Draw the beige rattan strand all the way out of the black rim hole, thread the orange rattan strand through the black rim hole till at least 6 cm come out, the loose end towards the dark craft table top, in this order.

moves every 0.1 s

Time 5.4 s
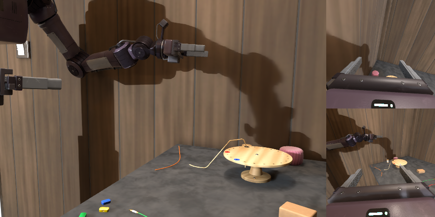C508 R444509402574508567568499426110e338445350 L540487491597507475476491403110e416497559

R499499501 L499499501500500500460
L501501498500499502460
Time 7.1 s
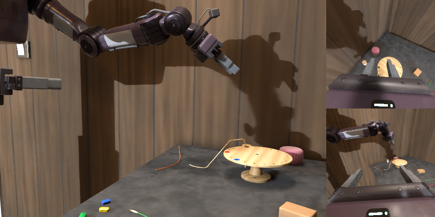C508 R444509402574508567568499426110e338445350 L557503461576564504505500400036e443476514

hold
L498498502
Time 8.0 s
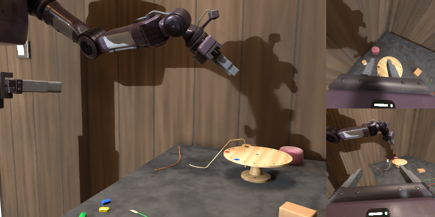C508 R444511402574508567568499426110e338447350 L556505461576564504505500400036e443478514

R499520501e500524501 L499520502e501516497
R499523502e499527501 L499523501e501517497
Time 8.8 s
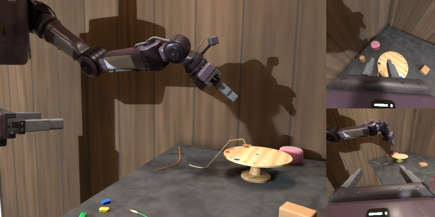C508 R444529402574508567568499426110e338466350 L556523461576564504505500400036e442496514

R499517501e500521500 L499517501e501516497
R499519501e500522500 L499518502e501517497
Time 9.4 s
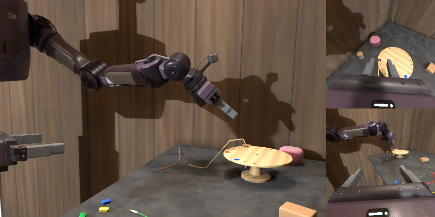C508 R444542402574508567568499426110e338478350 L556536461576564504505500400036e442508514

R499517501e500521500 L499517502e501515497
R499515501e500519500 L499515502e502515497
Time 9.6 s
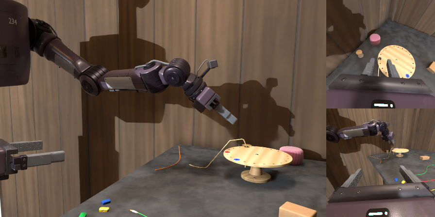C508 R444546402574508567568499426110e338482350 L556540461576564504505500400036e442512514

R499510502e501514499 L499510502e502514498
Le502507497
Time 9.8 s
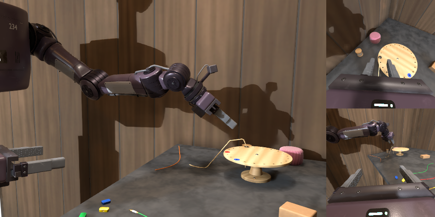C508 R444548402574508567568499426110e338485350 L556543461576564504505500400036e443516514

L499499501
hold
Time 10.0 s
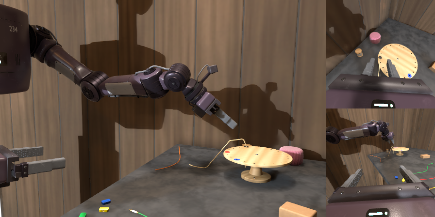C508 R444548402574508567567499426110e338485350 L557542461576564504505499400036e443517514

hold
hold
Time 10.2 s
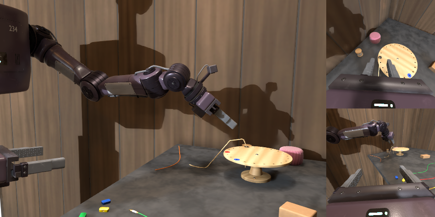C508 R444548402574508567567499426110e338485350 L556542461576564504505500400036e443516514

L502505502
L505512502
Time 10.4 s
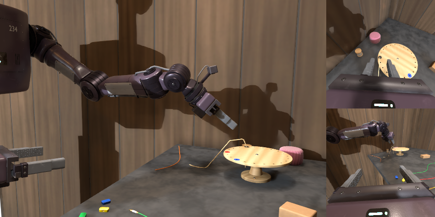C508 R444548402574508567568499426110e338485350 L557543461576564504505500400036e443516513

L510520502
L513525502
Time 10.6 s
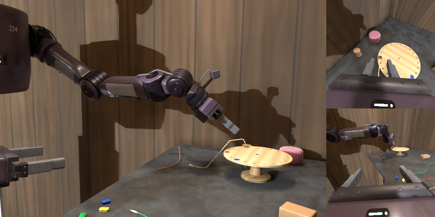C508 R444548402574508567567499426110e338485350 L559548461576564504505500400036e443515511

L510522502
L506515502
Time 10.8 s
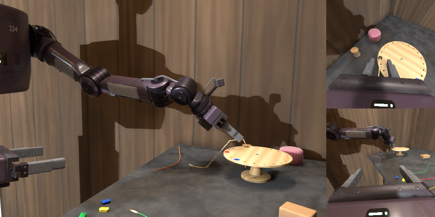C508 R444549402574508567567499426110e338485350 L562553461576565504505500400036e444512509

L502506503
hold
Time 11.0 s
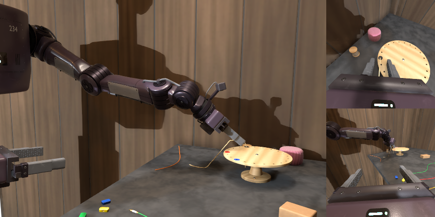C508 R444549402574508567567499426110e338485350 L563555461576564504505500400036e444510507

hold
hold
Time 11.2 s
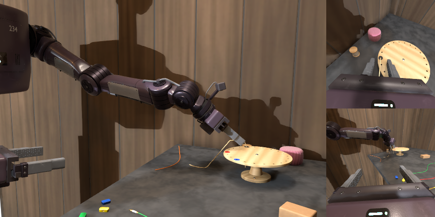C508 R444549402574508567568499426110e338485350 L563555462576564504505500400036e444511507

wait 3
L498499502500500500464
hold
hold
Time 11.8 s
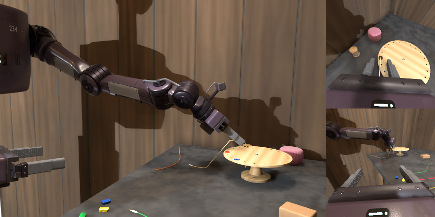C508 R444549402574508567568499426110e338485350 L563555462576564504505500400035e444510507

hold
hold
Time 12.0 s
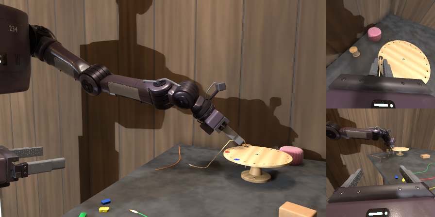C508 R444549402574508567568499426110e338485350 L563555462576564504505500400006e444510507

hold
hold
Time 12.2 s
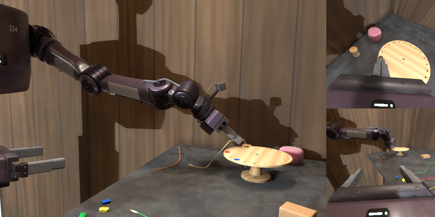C508 R444549402574508567567499426110e338485350 L563555462576564504505500400001e444510507

hold
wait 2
L498495502500500500504
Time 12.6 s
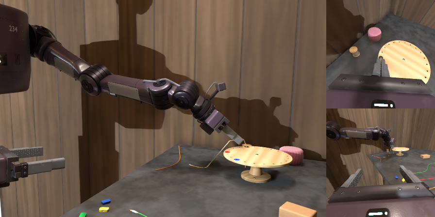C508 R444549402574508567567499426110e338485350 L563555462576565504505500400001e444511508

L498489502
L498482502
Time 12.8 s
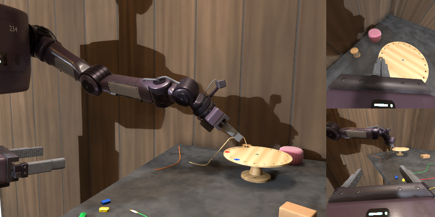C508 R444549402574508567568499426110e338485350 L563552462576565504505500400002e444511508

L499476501
L499471501
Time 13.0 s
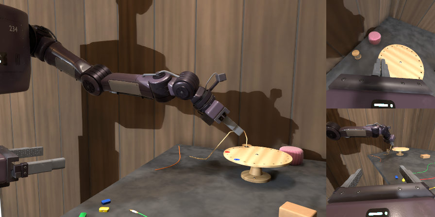C508 R444549402574508567568499426110e338485350 L563547462576565504505500400002e445511509

L498467501
L494468499
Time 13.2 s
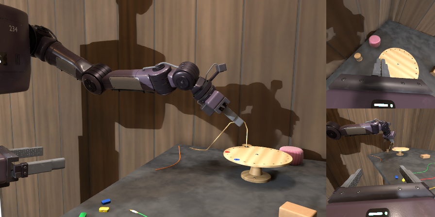C508 R444549402574508567568499426110e338485350 L563539461576564504505500400002e446510511

L489472494
L479480487
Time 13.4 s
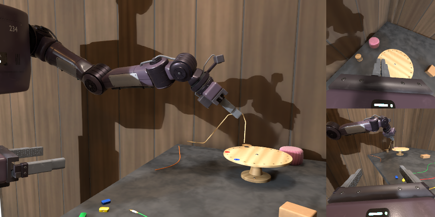C508 R444549402574508567568499426110e338485350 L560534459576564504505500400002e446510511

L470487481e494509496
L464494476e492511494
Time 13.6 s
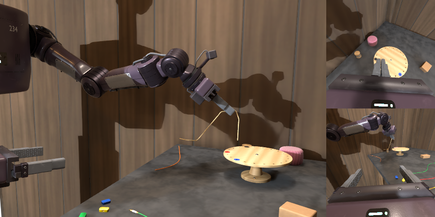C508 R444549402574508567568499426110e338485350 L553532454576564503505500400002e444513512

L461499472
L460503472
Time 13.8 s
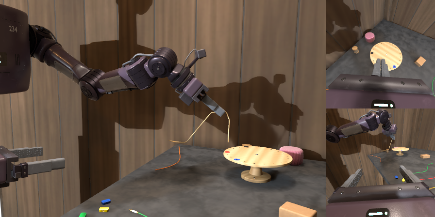C508 R444549402574508567568499426110e338485350 L544532448576564504505500400002e443515511

L462507473
R499499501 L466517476
